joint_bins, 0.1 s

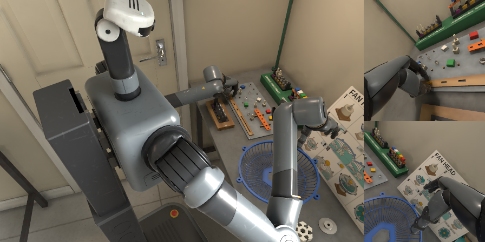R joints 22 49 -19 125 34 -89 43, 560 -233 193, 0 0 -100, 100 0 0, 96, tips 17 -13 122, 29 106 123, 6 107 125, -18 107 121. L joints 9 20 -18 101 -3 -69 38, 601 245 21, 9 3 -100, -98 -20 -9, 3, tips 16 -32 124, 25 -61 125, 6 -44 75, -13 -40 66. Torso joints 664. Base. Camera -68 -530 897, 31 62 -72, 86 -51 -7

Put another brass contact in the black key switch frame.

128 128 128 128 128 128 128 255 128 128 128 128 128 128 128 128 128 128 128 128 128 128 128 128 128 128 128 0 128 126 128 127 130 128 128 128 128 128 128 128 128 128 128 128
